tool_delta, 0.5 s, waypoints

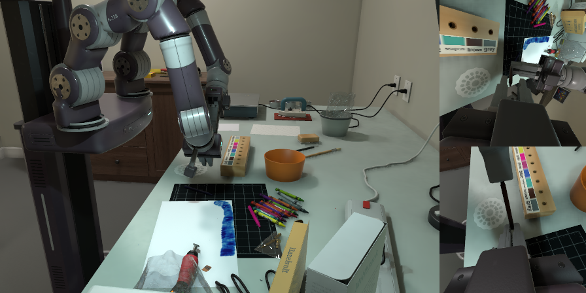R -37 374 921, 9 71 70, 99 0 -13, 7. L -26 309 994, -10 70 -71, -9 -71 -70, 22. Base. Camera 442, 0 34 94, 100 1 0

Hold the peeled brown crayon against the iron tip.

R500500500500500500499 L500497514500500500485 B500500500
